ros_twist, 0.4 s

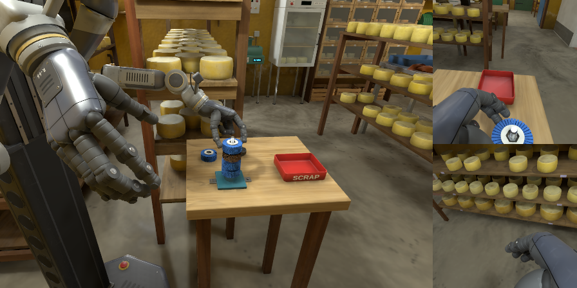R 408 -174 333, 50 47 -73, 46 -85 -24, 96, tips 15 -12 123, 21 106 124, 4 106 125, -13 107 122, -28 104 102. L 409 225 139, 44 -47 -77, -73 -69 0, 60, tips 15 -10 125, 24 -86 126, 6 -83 125, -10 -40 66, -21 -39 60. Base. Camera 573 -403 485, -28 83 -48, 95 33 2

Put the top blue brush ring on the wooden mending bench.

right_twist: {linear: {x: 0.000, y: 0.000, z: 0.000}, angular: {x: 0.00, y: 0.00, z: 0.00}}
right_gripper: {position: 0.096}
right_thumb: {thumb_x: 0.000, thumb_y: 0.000, thumb_z: 0.000}
right_index: {index_x: 0.000, index_y: 0.000, index_z: 0.000}
right_middle: {middle_x: 0.000, middle_y: 0.000, middle_z: 0.000}
right_ring: {ring_x: 0.000, ring_y: 0.000, ring_z: 0.000}
right_little: {little_x: 0.000, little_y: 0.000, little_z: 0.000}
left_twist: {linear: {x: 0.007, y: -0.007, z: -0.011}, angular: {x: 0.00, y: 0.00, z: 0.01}}
left_gripper: {position: 0.054}
left_thumb: {thumb_x: 0.000, thumb_y: 0.004, thumb_z: 0.000}
left_index: {index_x: 0.000, index_y: 0.012, index_z: 0.000}
left_middle: {middle_x: 0.000, middle_y: 0.002, middle_z: 0.000}
left_ring: {ring_x: 0.000, ring_y: 0.000, ring_z: 0.000}
left_little: {little_x: 0.000, little_y: 0.000, little_z: 0.000}
cmd_vel: {linear: {x: 0.000, y: 0.000}, angular: {z: 0.000}}
